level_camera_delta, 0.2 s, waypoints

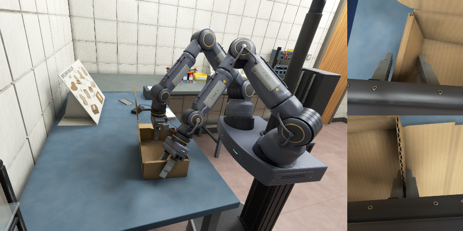R -37 490 785, -2 100 -1, -24 0 97, 2. L 2 477 539, -45 79 -41, -38 25 89, 45. Base. Camera 516, 4 42 91, 99 -10 0

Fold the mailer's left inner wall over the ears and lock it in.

R502518503501501497498 L498502494492495502460 B500500500
